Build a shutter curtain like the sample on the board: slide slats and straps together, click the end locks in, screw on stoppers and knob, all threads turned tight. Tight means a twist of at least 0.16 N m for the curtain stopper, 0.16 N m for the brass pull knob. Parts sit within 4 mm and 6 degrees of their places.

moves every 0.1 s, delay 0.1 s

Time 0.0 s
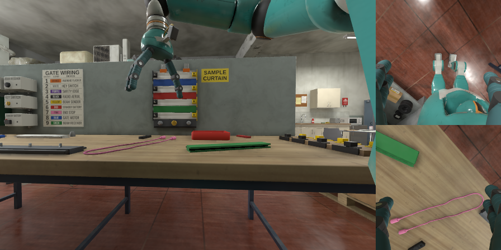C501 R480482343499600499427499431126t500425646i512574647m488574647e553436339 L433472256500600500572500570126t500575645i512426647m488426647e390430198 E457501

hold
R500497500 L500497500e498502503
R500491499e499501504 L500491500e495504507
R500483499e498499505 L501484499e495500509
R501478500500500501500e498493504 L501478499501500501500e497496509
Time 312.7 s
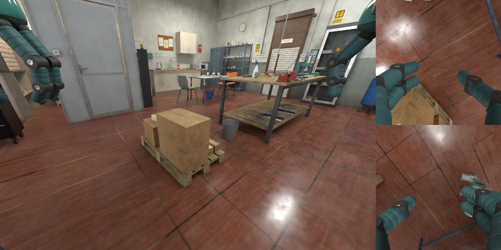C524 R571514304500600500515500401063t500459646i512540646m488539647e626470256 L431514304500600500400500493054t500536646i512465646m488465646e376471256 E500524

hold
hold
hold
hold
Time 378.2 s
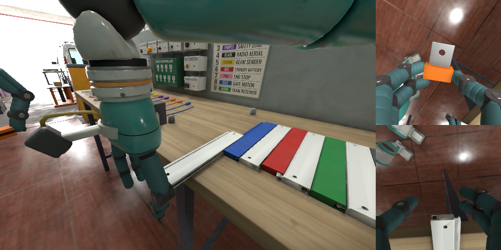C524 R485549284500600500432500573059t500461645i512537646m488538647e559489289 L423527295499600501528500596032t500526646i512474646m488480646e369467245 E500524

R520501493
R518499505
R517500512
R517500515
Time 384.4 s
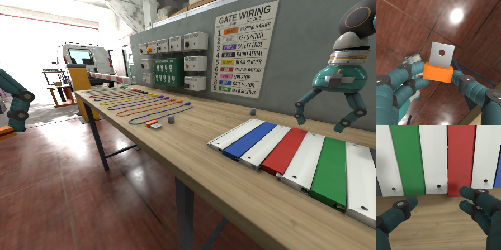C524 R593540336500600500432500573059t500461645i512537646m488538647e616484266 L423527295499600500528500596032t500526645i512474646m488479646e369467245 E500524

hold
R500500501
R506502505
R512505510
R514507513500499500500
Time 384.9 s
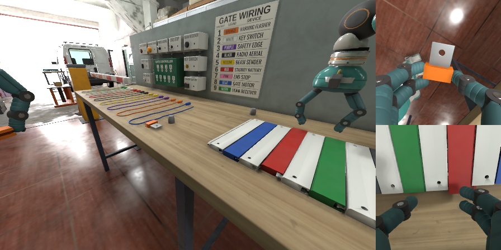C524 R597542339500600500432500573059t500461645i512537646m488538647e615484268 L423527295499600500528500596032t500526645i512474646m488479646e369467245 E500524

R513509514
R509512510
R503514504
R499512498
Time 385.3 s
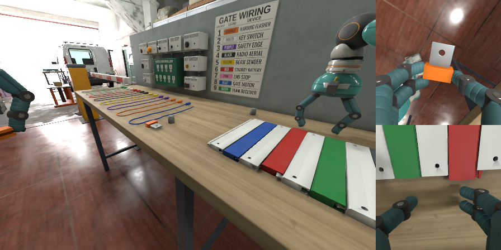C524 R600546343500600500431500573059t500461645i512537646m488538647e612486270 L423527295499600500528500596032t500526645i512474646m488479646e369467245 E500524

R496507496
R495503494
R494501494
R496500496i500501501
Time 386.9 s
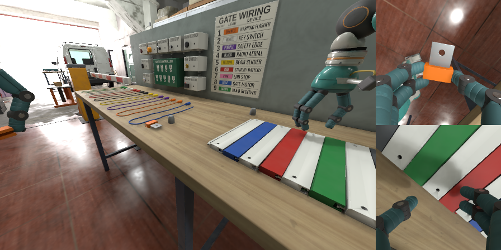C524 R588541334500600501404501472060t500461645i512539647m488538647e617483266 L423527295499600500528500596032t500526645i512474646m488479646e369467245 E500524

R482501486500451500500
R482500487500451500500
R483499487500450500500
R483499487500450501500
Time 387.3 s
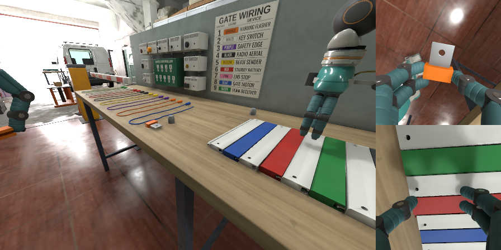C524 R581541328500600501442501419060t500461645i512539647m488538647e619483264 L423527295499600500528500596032t500526645i512474646m488479646e369467245 E500524

R482500487499451500500
R482500487500451500500
R482500488500451500500
R483500487500451500500
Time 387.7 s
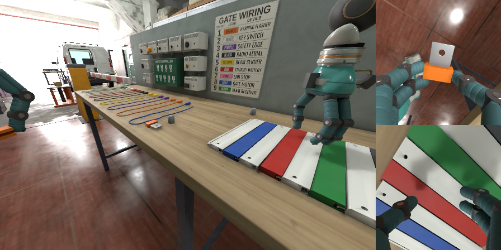C524 R572541322500600500522500403060t500461645i512539647m488538647e619482264 L423527295499600500528500596032t500526645i512474646m488479646e369467245 E500524

R482499487500451500500
R483499487500451500500
R482500487500450500500
R482500487500450500500
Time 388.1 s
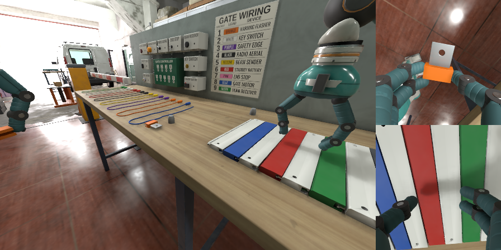C524 R564541316500600500583500444060t500461645i512539647m488538647e618482265 L423527295499600500528500596032t500526645i512474646m488479646e369467245 E500524

R482500487500451500500
R483500487500451500500
R483499487500451500500
R483499487500451500500
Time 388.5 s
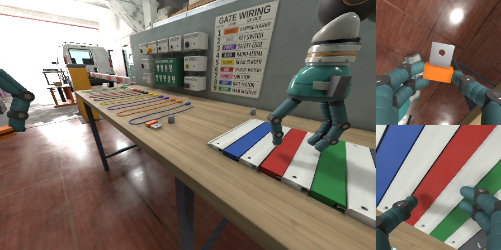C524 R556540310500600501599500516060t500461645i512539647m488538647e617482267 L423527295499600500528500596032t500526645i512474646m488479646e369467245 E500524

R482500487500451500500
R482500487499451500500
R483500487499451500500e494497507
R483500487500451500500
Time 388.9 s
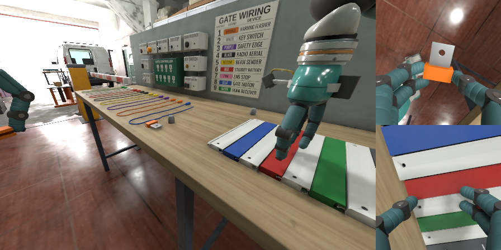C524 R549540304500600500561500579060t500461645i512539647m488538647e614482269 L423527295499600500528500596032t500526645i512474646m488479646e369467245 E500524

R482500487500450500500
R482498488500450500500
R483499487500451500500
R482500486500451500500
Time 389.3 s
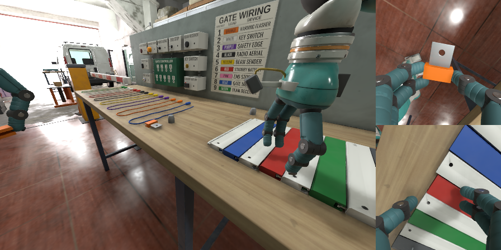C524 R542540299500600500500500600060t500461645i512539647m488538647e611482272 L423527295499600500528500596032t500526645i512474646m488479646e369467245 E500524

R483500487500452500500
R484500489500455500500
R488500491500465500500
R492500494500477500500
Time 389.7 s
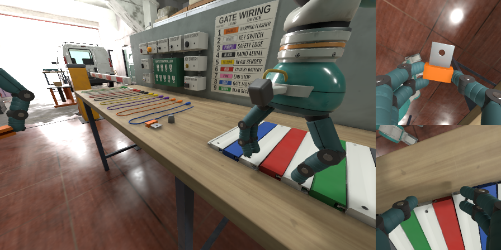C524 R535540294500600501436499577060t500461645i512539647m488538647e607482275 L423527295499600500528500596032t500526645i512474646m488479646e369467245 E500524

R496500497500488500500
hold
hold
R498507500499499500500
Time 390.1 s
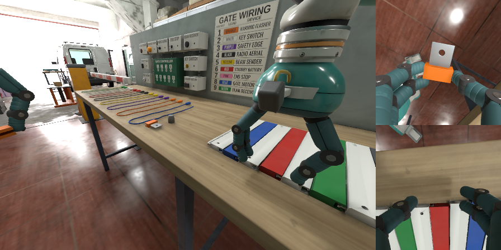C524 R534540293500600501431499572060t500461645i512539647m488538647e606482276 L423527295499600500528500596032t500526645i512474646m488479646e369467245 E500524

R496515500
R497518500
R499516501
R502512502500499500500
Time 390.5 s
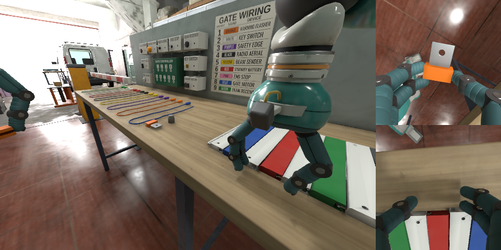C524 R533547293500600500430500571060t500461645i512539647m488538647e605486276 L423527295499600500528500596032t500526645i512474646m488479646e369467245 E500524

R504507504
R506503506
R506501506
R504500503
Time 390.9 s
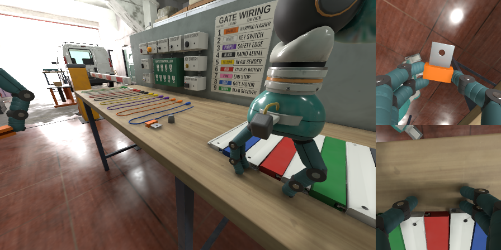C524 R535549296500600500430500571060t500461645i512539647m488538647e606487275 L423527295499600500528500596032t500526645i512474646m488479646e369467245 E500524

hold
hold
hold
R501500502
R502500503
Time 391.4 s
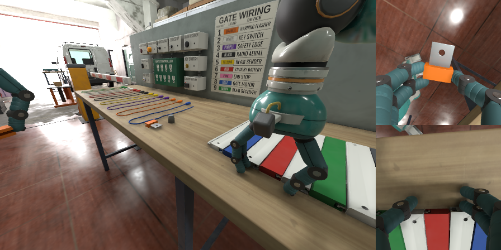C524 R536549296500600500430500571060t500461645i512539647m488538647e606486275 L423527295499600500528500596032t500526645i512474646m488479646e369467245 E500524

hold
hold
hold
R499493498
R496485497
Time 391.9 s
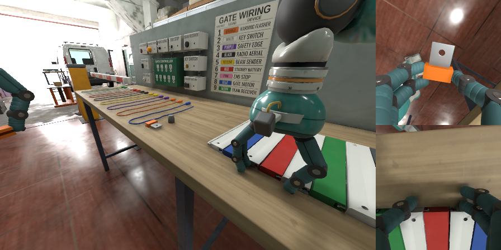C524 R536547296500600500430500571060t500461645i512539647m488538647e606486275 L423527295499600500528500596032t500526645i512474646m488479646e369467245 E500524

R493483498500501500500
R490485500
R485489506500501500500
R481493512500502500500
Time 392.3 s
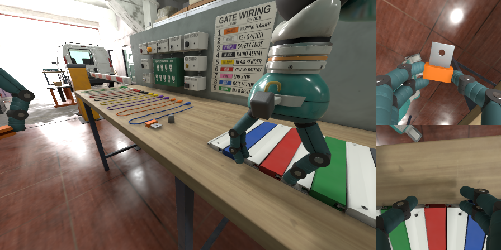C524 R531541297500600500431500572060t500461645i512539647m488538647e602483278 L423527295499600500528500596032t500526645i512474646m488479646e369467245 E500524

R483497511500502499500
R488498508
hold
R499500501
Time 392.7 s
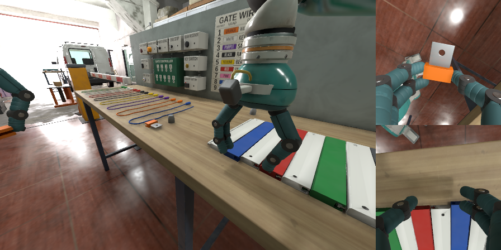C524 R526540300501600500432501573060t500461645i512539647m488538647e597483281 L423527295499600500528500596032t500526645i512474646m488479646e369467245 E500524

hold
R500500500
R500501500
R500508501500501501500
R501515501
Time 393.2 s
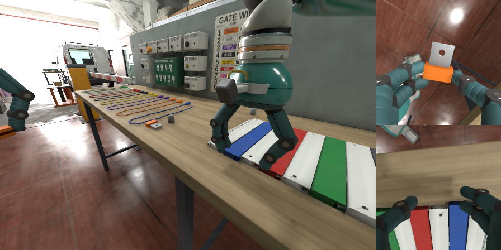C524 R526540300500600500432500573060t500461645i512539647m488538647e597484281 L423527295499600500528500596032t500526645i512474646m488479646e369467245 E500524

R501518501
R500516501
R502511503
R505506505
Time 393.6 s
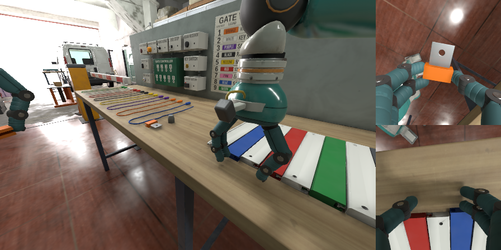C524 R526548301500600500432500574060t500461645i512539647m488538647e597487280 L423527295499600500528500596032t500526645i512474646m488479646e369467245 E500524

R507502506
R507500506
hold
hold
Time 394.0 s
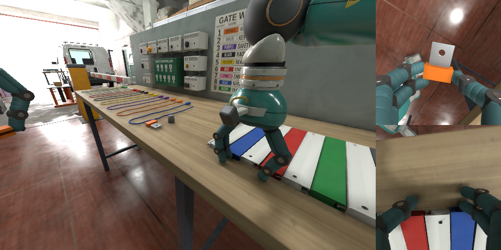C524 R529548303500600500432500574060t500461645i512539647m488538647e598487280 L423527295499600500528500596032t500526645i512474646m488479646e369467245 E500524

hold
R501500501
hold
R501500501
hold
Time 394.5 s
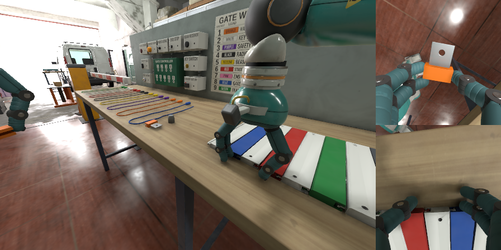C524 R529548304500600500432500574060t500461645i512539647m488538647e599487279 L423527295499600500528500596032t500526645i512474646m488479646e369467245 E500524

hold
hold
R498493498
R496486497
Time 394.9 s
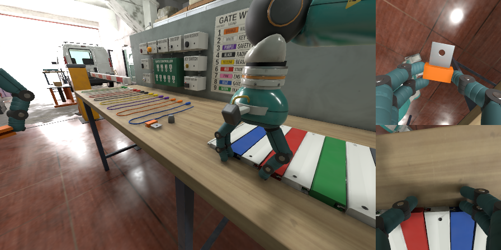C524 R528546303500600500432500574060t500461645i512539647m488538647e599487280 L423527295499600500528500596032t500526645i512474646m488479646e369467245 E500524

R493483498
R490485500
R485489506
R482494512
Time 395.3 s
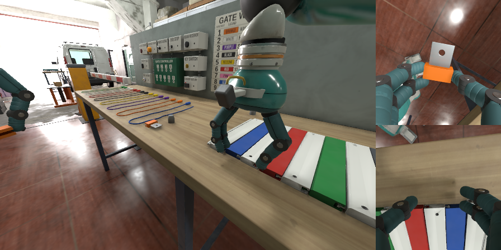C524 R523541305500600500432500574060t500461645i512539647m488538647e595484282 L423527295499600500528500596032t500526645i512474646m488479646e369467245 E500524

R484497511
R488498508
R494499504501499500500
hold
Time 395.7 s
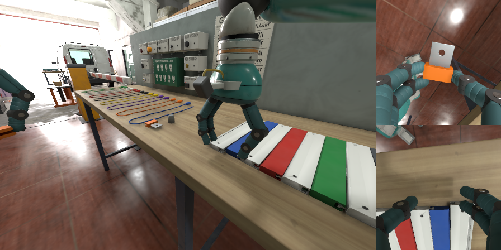C524 R519540308500600500432500573060t500461645i512539647m488538647e589483285 L423527295499600500528500596032t500526645i512474646m488479646e369467245 E500524

hold
R500508501
R500516502
R500518502
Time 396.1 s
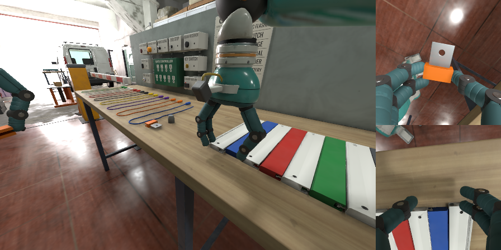C524 R519544309500600501432500573060t500461645i512539647m488538647e589485284 L423527295499600500528500596032t500526645i512474646m488479646e369467245 E500524

R501516501
R503511502
R505506504
R506502506
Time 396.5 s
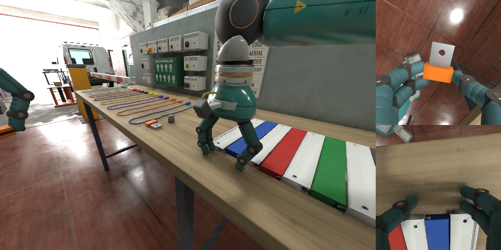C524 R520548310500600501432499573060t500461645i512539647m488538647e589487284 L423527295499600500528500596032t500526645i512474646m488479646e369467245 E500524

R506500506499500500500
R504500504
hold
hold
